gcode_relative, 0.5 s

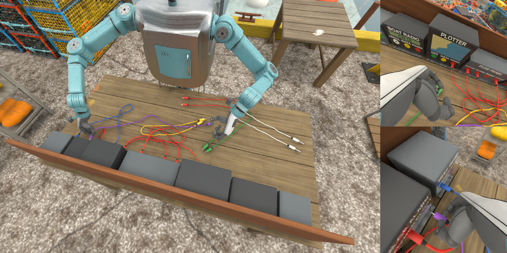R 587 -339 857, 32 53 -78, 1 -83 -56, 2, tips 19 35 106, 18 57 108, 6 46 62. L 455 280 982, -1 -82 -57, -74 -38 56, 14, tips 17 -26 107, 17 -67 108, 7 -43 74. Base. Camera 861 309 1672, -49 -16 -86, -26 96 -3

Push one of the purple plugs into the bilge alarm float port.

T1 G91 G1 X5.3 Y-0.2 Z0.9 A0.5 B0.4 C1.5 S0.0
T2 G91 G1 X0.0 Y0.0 Z0.0 A0.0 B0.0 C0.0 S14.5
